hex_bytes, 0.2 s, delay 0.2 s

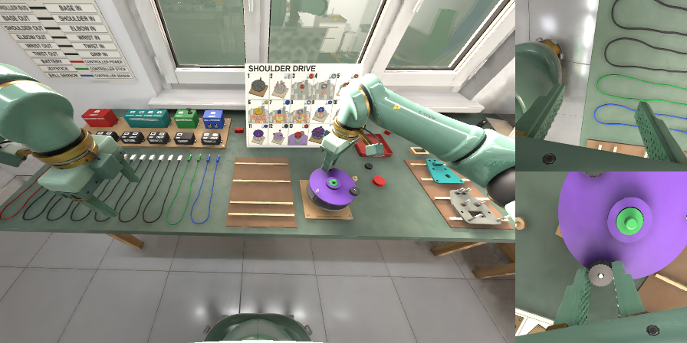R 218 392 344, 0 100 -1, -78 -1 -62, 25. L -298 324 199, 0 100 0, 9 0 100, 77. Base. Head 0 51. Camera 496, 0 78 63, 100 0 0

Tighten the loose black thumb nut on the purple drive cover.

8038097F7800800800AB48008008008008008004D7800800800800800
